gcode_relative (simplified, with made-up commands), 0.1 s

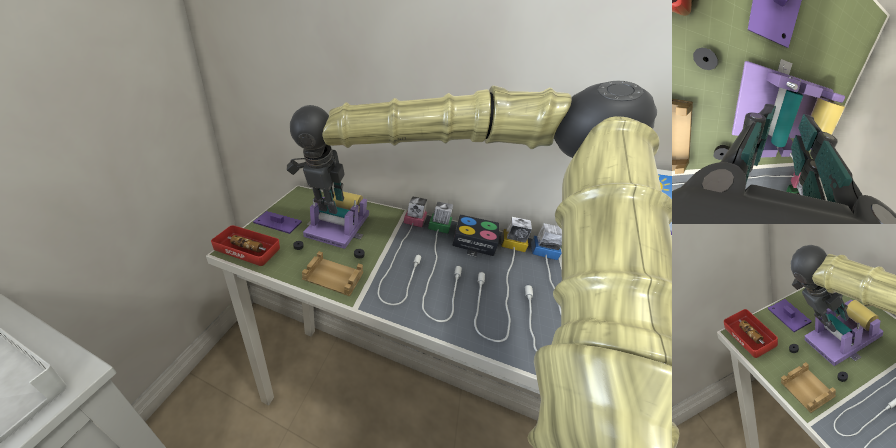R 754 -315 111, 24 -29 -93, 59 -71 38, 34. Base. Head -25 34. Camera 131 -38 496, 75 -35 -56, -42 -91 0

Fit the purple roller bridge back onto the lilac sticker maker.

G91 G1 X-2.4 Y7.4 Z15.2 A1.2 B0.8 C0.0 S34.0
